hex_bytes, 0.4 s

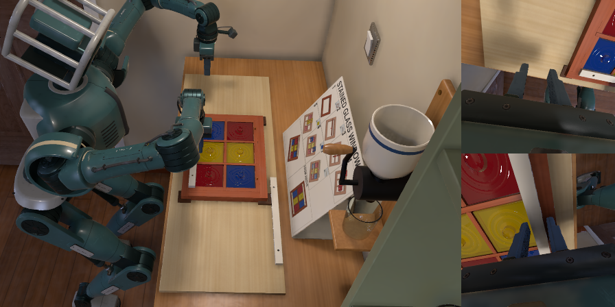R -75 1068 978, 0 100 0, -100 0 0, 29. L -43 961 1259, 0 100 0, -1 0 -100, 32. Base. Camera 1118, 3 74 67, 100 -4 0

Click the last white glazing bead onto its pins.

8D86DA697800800800BD3800800800800800800B4B800800800
